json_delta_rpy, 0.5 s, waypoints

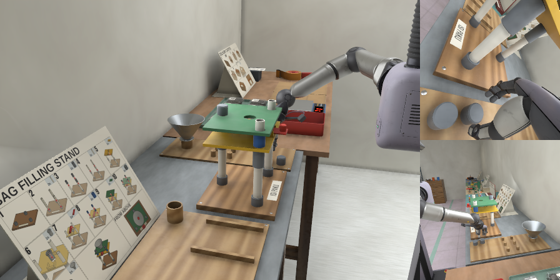R 459 -210 51, 0 -1 -100, 56 83 0, 51, tips 13 8 104, 20 71 106, 6 71 105, -8 34 55. Base. Camera 248 1103 617, 29 -88 -37, -95 -31 -1

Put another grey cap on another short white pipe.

{"arm": {"position": {"x": -0.1, "y": 0.1, "z": -29.0}, "rotation": {"roll": 0.3, "pitch": -0.4, "yaw": 0.0}, "grip": 0.43, "thumb": {"thumb_x": 0.1, "thumb_y": 7.8, "thumb_z": 0.0}, "index": {"index_x": 0.0, "index_y": -9.1, "index_z": 0.0}, "middle": {"middle_x": 0.0, "middle_y": -9.1, "middle_z": 0.1}, "ring": {"ring_x": 0.0, "ring_y": 0.0, "ring_z": 0.1}}, "base": {"forward": 0.0, "left": 0.1, "turn_left": 0.0}}
